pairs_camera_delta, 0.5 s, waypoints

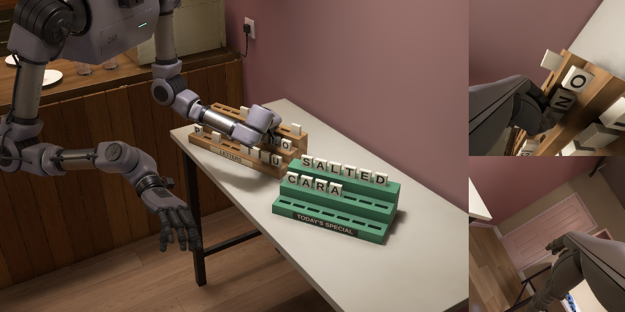R -123 198 1134, 13 99 -11, 67 -17 -72, 96, tips 15 -12 123, 26 105 124, 5 106 125, -16 106 122, -40 102 103. L 108 -73 1786, -23 49 84, -62 59 -51, 10, tips 15 -33 124, 21 -58 125, 5 -59 125, -11 -40 66, -27 -38 59. Base. Camera 965, -4 -85 -52

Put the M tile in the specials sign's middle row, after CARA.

R: position x=+0 y=+0 z=+0 thumb thumb_x=+0 thumb_y=+0 thumb_z=+0 | L: position x=-1 y=-7 z=-5 grip=-10 thumb thumb_x=+1 thumb_y=-11 thumb_z=-3 index index_x=+0 index_y=+4 index_z=-2 middle middle_x=+0 middle_y=+5 middle_z=-2 ring ring_x=+0 ring_y=+0 ring_z=-5 little little_x=+0 little_y=+0 little_z=-4 | base forward=+0 left=+0 turn_left=+0.0
